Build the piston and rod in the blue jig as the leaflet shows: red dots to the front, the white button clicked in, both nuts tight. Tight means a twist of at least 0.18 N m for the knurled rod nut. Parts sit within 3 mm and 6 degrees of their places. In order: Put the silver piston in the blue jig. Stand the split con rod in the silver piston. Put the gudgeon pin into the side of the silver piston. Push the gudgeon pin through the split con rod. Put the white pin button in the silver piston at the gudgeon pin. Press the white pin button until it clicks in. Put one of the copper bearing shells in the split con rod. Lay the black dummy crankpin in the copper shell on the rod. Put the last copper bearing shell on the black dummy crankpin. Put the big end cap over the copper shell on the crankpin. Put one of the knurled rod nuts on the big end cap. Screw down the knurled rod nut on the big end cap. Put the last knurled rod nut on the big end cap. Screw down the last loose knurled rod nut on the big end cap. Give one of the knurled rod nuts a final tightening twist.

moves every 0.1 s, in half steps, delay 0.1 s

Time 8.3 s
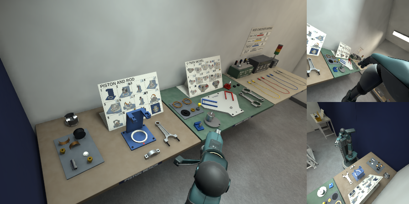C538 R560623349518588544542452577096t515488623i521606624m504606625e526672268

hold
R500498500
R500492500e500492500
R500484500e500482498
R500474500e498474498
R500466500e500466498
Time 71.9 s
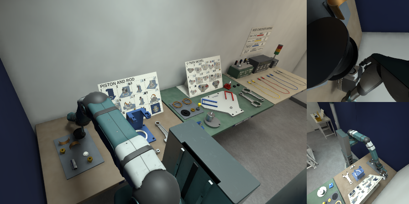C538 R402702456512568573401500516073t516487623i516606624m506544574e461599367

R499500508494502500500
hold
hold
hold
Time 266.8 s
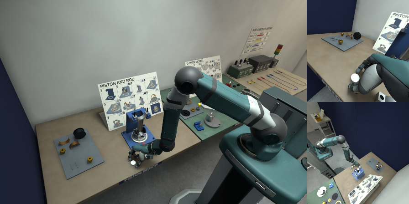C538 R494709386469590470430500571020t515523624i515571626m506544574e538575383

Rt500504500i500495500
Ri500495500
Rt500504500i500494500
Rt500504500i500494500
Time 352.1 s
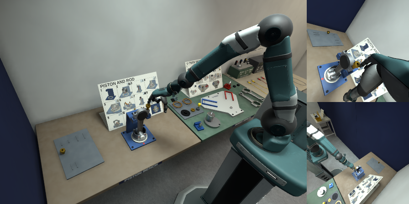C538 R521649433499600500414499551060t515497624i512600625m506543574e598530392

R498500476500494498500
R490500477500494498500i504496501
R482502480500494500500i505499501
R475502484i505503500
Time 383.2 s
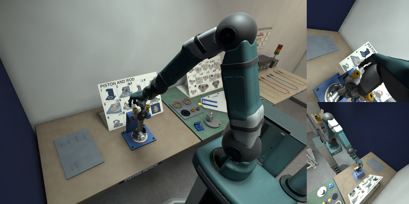C538 R494649423501600502427499568058t515498625i515600625m506543571e556528366

R511500491498504502500i500497500m500501503
R509500491498506502500i500498501
R509500489496504502500
R511500489
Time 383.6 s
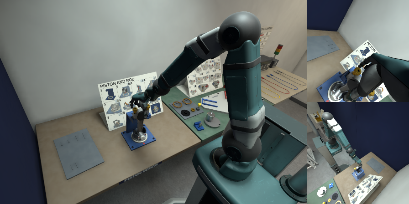C538 R496649421500600500429500570059t515497624i515597626m506544574e557527365

R515500489500502500500
R516500495500502500500i500499500
R518500501500504500500
R522500502i499495500
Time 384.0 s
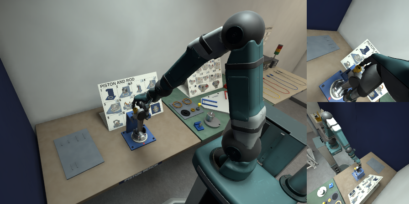C538 R498649420500600500430500571061t515497624i516601625m506544574e559526364

R522500496500504500500i499493501
R521500488
R515500483500500500500i500491502
R508500479500496498500i502490502
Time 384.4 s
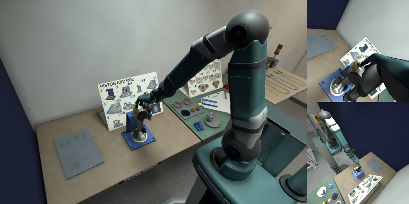C538 R502649419499600500431499573061t515497624i513600624m506544574e561526362

R502500476i503491502
R492500477500494500500i504494502
R483502481500494500500
R477502486500494498500i505500501
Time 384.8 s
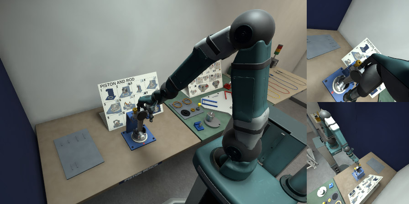C538 R502649415500600500429499571055t515497624i515590627m506544574e561525361

R474500494500494500500i503503500
R478500502500496500500i501506499
R481500509i500508498
R483500515500500500500i500511498
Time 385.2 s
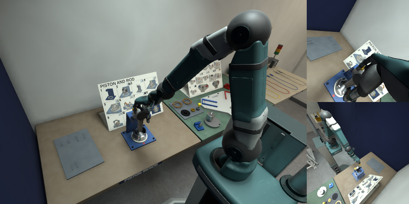C538 R498649415500600500427500569054t515497624i517586627m506544574e559526362

R488500521500502500500i499514498
R496500526500504500500i499516498
R506500527500506500500i498514497
R517500519500506500500i497508498
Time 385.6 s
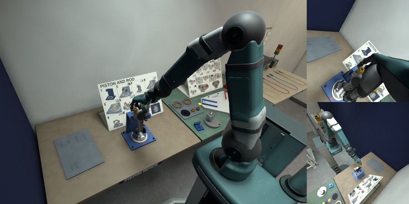C538 R497649419500600500428500570062t515497624i519602625m506544574e558527363

R521498512500506500500i497502499
R520498504i496498500
R520500498500504500500i496494501
R519502489500502500500i497493501
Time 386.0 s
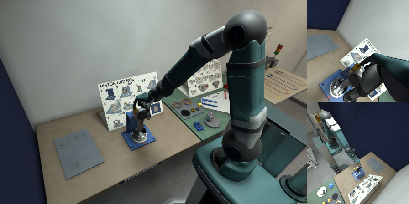C538 R500649420500600500431500572063t515497624i514605623m506544574e560526363

R515502485i499492502
R508500481500498500500i501491502
R502500478500496500500i503490503
R494500477500494498500i504490503
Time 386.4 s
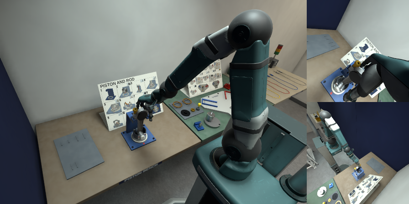C538 R503649417500600500431499572060t515497624i511599624m506544574e561525361

R485500481500494498500i504493502
R477502484500494500500i505494502
R471504488500492498500i505498501
R470502498i505503500
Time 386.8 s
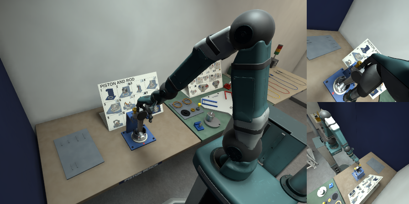C538 R500649415500600500428500570055t515496624i515588627m506544574e561525361

R475500508i503506499
R481500515i502510499
R486500519500502500500i500514498
R494500524500504502500i498516498
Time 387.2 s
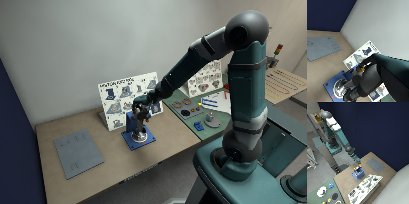C538 R497649416501600500427500569055t515496624i520588627m506544574e558526363

R504500526500506502500i496515497
R514498521500506500500i495511497
R521498514500506500500i495504498
R522498504i496499500
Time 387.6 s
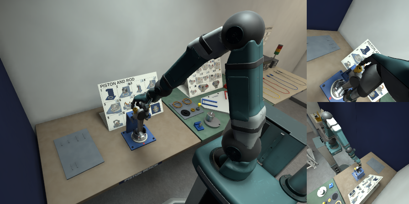C538 R498649420500600500430500571063t515496624i516605623m506544574e559526364

R520500498500504500500i497496501
R519502491500502500500i499494502
R515500485i500492502
R510500481500498500500i501490503
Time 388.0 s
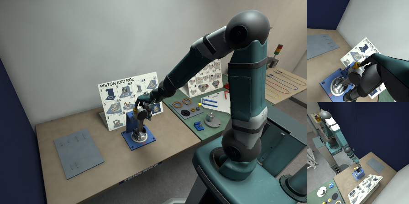C538 R502649419500600500431500573063t515497624i512606623m506544574e561525362

R504500478500496498500i502488503
R494500477500494498500i504488503
R486502479500494500500i505491502
Ri505494502
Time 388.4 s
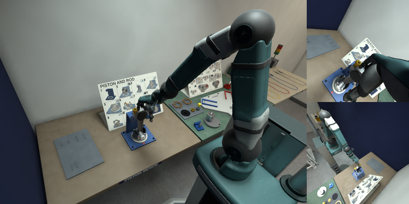C538 R503649416499600500430499571057t515497624i511593625m506544574e562525361

Ri505498501
Ri504501500
R496498498i502504500
Ri501506499
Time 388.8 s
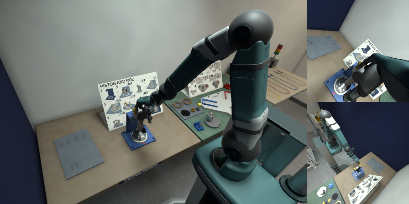C538 R501649414500600500429500570056t515496624i517590627m506544574e561525361

Ri500507499
R494502500500498500500i499507499
R486504501i499507499
R480504504500496500500i499508498
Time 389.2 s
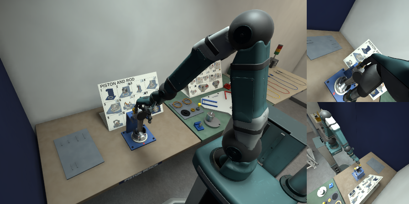C538 R501649414500600500428500570056t515496624i516591627m506544574e560525361

R477504508i500510498
R481502515i499512497
R486502523500502500500i498515497
R494502526i497514496
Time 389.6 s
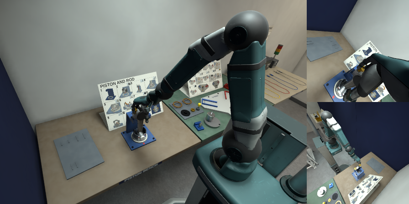C538 R497650415500600500427500569057t515496624i518593626m506544574e558526363

R504500526500506500500i497513496
R512500523i496506498
R517498515500506500500i497501500
R519500508500506500500i499494502
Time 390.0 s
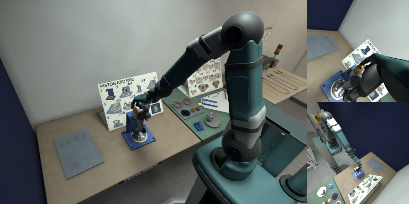C538 R498650420500600500430500571064t515496624i514606623m506544574e558527364

R520500500i501491502
R519500493500502500500i501491502
R517500485i501491502
R514502479i502491502
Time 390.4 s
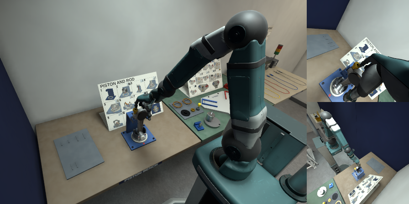C538 R502649419500600500431499573062t515497624i513602623m506544574e560526363

R508502477500496498500i503490503
R498500476500494498500i504489503
R488502477500494500500i504492502
R479502482500494500500i505496501
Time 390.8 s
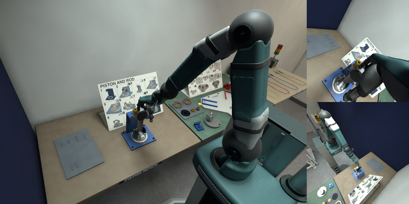C538 R503649416500600500430499571056t515497624i513591626m506544574e561525361

R473502488500494498500i504501500
R476500498500494498500i501505500
R479500506i501508499
R481500513500500500500i500510499
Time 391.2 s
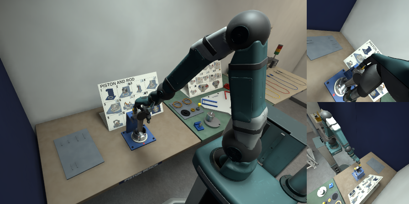C538 R499650415500600500427500569054t515496624i517586627m506544574e559526362

R484500519i499513498
R492500523500504500500i499516497
R502500526i498515497
R512500523500506502500i497511497
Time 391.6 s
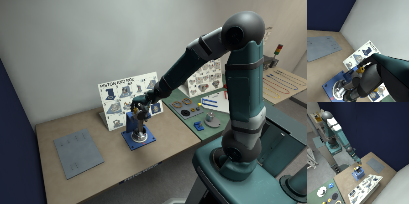C538 R496650418501600500428500569061t515496624i519601625m506544574e558527364

R519500516500506502500i496504499
R519500508500506500500i496499500
R520500500i496496500
R521500494i497493501
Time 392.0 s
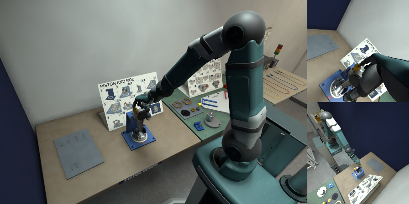C538 R500650420500600500431500572063t515497624i514605623m506544574e559526364

R519500487i499492501
R511500483i501492502
R506500478500498500500i503491503
R498500478500496500500i504491503
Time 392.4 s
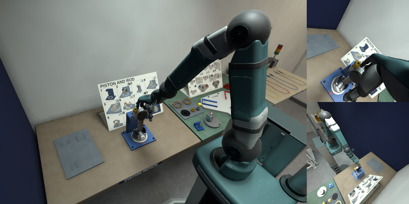C538 R503650418500600500431499572061t515497624i511601624m506544574e561525362

R490502479500494498500i504491502
R481502482500494498500i505494502
R473504486500492498500
R473502490i505501501
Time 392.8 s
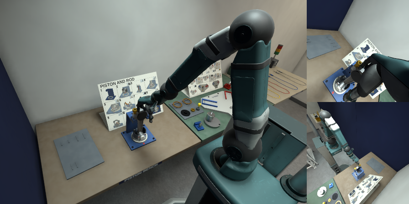C538 R501650415500600501428500570055t515496624i515589627m506544574e560525361

R484500497i503505500
Ri503508499
Ri502509498
R494500500500500500500i500510498
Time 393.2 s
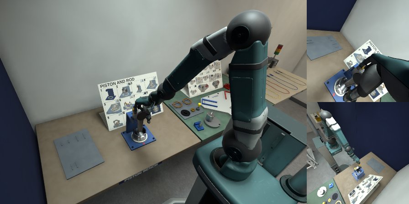C538 R500650414500600500428500569056t515496624i518590627m506544574e560526361

Ri500511498
Ri499511498
Ri499511498
Ri499511497
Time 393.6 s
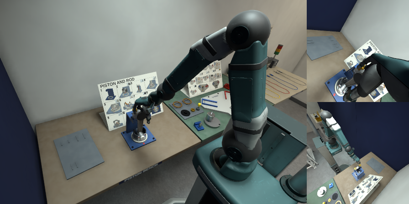C538 R499650414501600500427500569057t515496624i518593626m506544574e560526361

R498498504i498511497
Ri498511497
Ri497510498
hold
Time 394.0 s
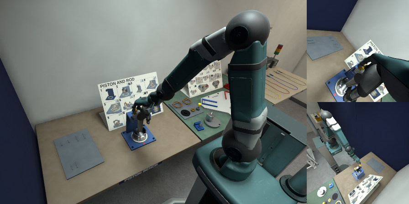C538 R499650413501600500427501568060t515496624i519599625m506544574e559526361

Ri496506498
hold
Ri495504498
R497496510i495504498
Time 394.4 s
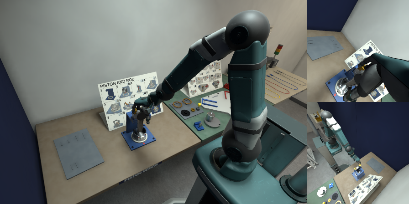C538 R499650413501600500427501568061t515496624i518600625m506544574e559526361

R491498515i494503498
R490498521i494503498
R492498525
R500498528500504502500
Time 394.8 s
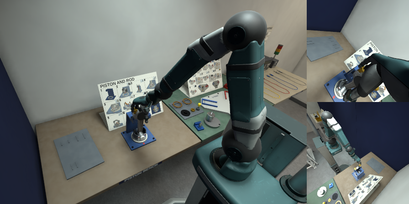C538 R496650416501600500427500568060t515496624i515599625m506544574e558526363

R508498527500506502500
R516498521500506502500i496499499
R521500516500506500500i498497501
R521500508500506500500i500495501
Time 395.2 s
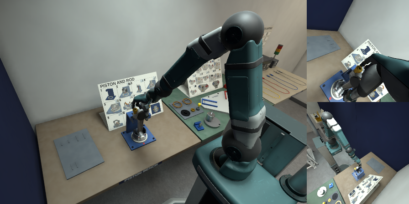C538 R498650420500600500430500571062t515497624i511603623m506544574e558527364

R520500500i502494502
R519500493i502494502
R517500487i503494502
R512500481i503492502
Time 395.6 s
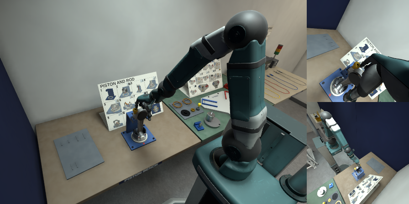C538 R502650419500600500431500572061t515497624i511602624m506544574e560526363

R506500476500498500500i504491503
R496500478500494500500i505491503
R488502479
R479502482500494498500i506496501
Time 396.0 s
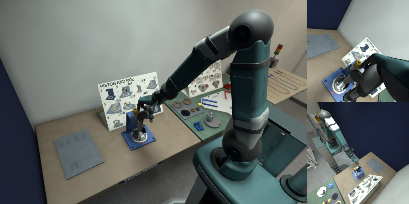C538 R503649416499600500430499572057t515497624i512592626m506544574e561525361

R473502488500492498500i506500500
R474500498i503503500
R477500506i501507499
R481500513i500509499
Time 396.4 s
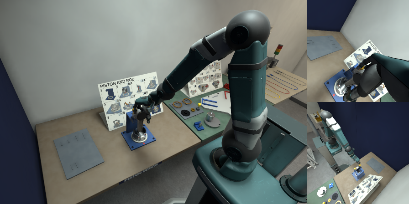C538 R499650415500600500427500569054t515496624i518587627m506544574e559526362

R486500519i500511498
R494500522500504500500i500513498
R502498524i498512497
R512498521500506500500i496509498
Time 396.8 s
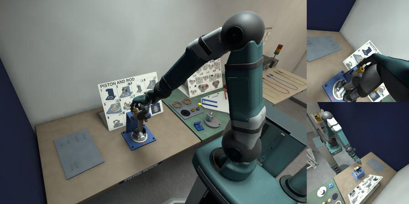C538 R496650418501600500428500569060t515496624i521599625m506544574e558527364

R519498516500506500500i495504499
R521500508500506502500i496499500
R522500502i496496500
R521500494500502500500i496493501
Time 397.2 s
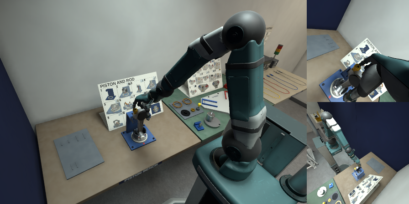C538 R500650420500600500431500572063t515497624i515605623m506544574e559526364

R517500487i498492502
R511500483i500491502
R506502478500496500500i502491503
R502502480i503490503
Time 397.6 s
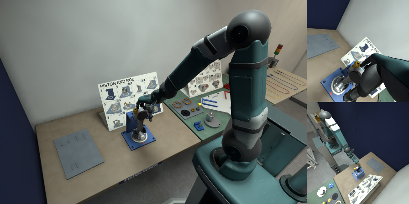C538 R503650418500600500431499572062t515497624i510603623m506544574e561525362

Ri504489503
Ri505487503
Ri505495501
hold
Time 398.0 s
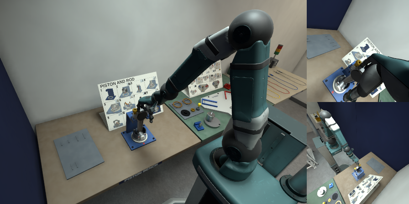C538 R503650416500600500430500572056t515497624i515590626m506544574e561525361

Ri502502500
Ri501504500
R496500498i500505499
Ri500506499
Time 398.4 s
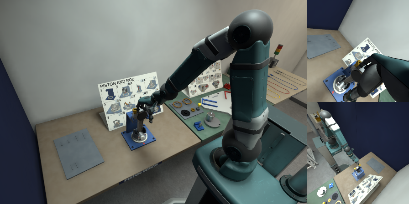C538 R503650416500600500430500571056t515496624i517591627m506544574e561525361

Ri500507499
Ri499507499
Ri499508498
Ri499508498
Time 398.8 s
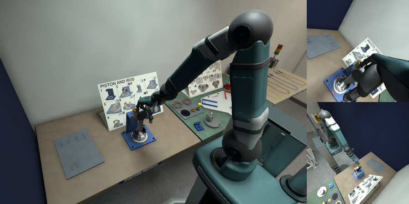C538 R503650415500600500430500571057t515496624i516593626m506544574e561525361

hold
R496500502i499509498
R490500497500498500500i499509498
R487500493500496500500
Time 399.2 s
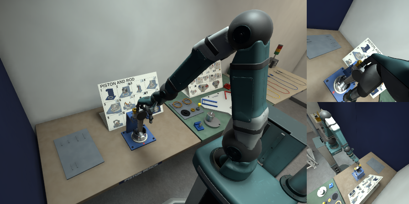C538 R502650415500600500429500571058t515496624i514594626m506544574e561525361

R480500494500496500500i501510498
R476500498500496500500
Ri503512498
hold
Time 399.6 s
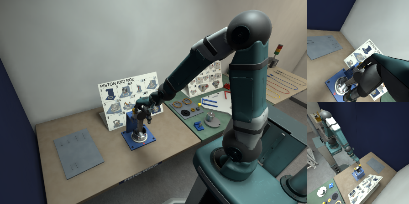C538 R500650414500600500428500569056t515496624i513591626m506544574e560526362

Ri504516497
Ri504517496
Ri504518495
Ri504518495
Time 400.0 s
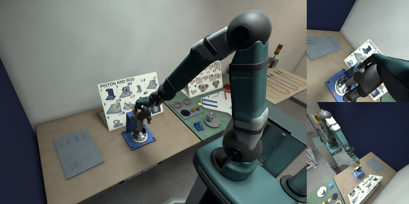C538 R500650414500600500428500570057t515496624i514592626m506544574e560526362

Ri504519495
Ri504520495
Ri504521495
R496500498
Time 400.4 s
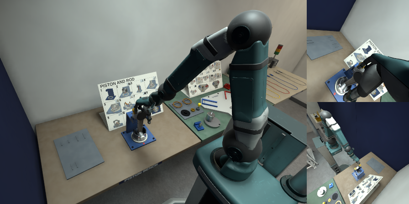C538 R501650414500600500428500570057t515496624i515593626m506544574e560526362

R507498493i504521494
R511482491502500500500i504519493
R509462491i502515494
R506464494i501511496
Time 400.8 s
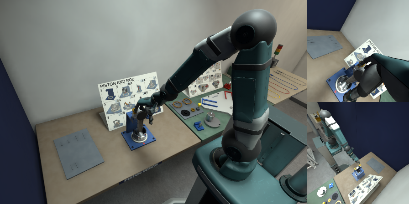C538 R503647412500600500428500570066t515496624i519610621m506544574e564524357

Ri497495502
Ri497486505
R498500500i497486504
Ri498491502
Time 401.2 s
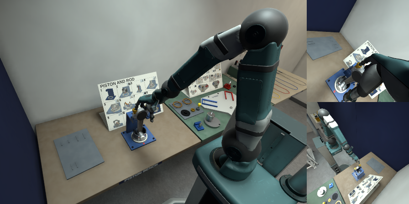C538 R503645412500600500428500570061t515497624i516601625m506544574e566523356

Ri500497501m500500502
Rt500497500i503502500m499502515
Rt500494500i506506500m498514536
Rt500493499i507506499m499545545
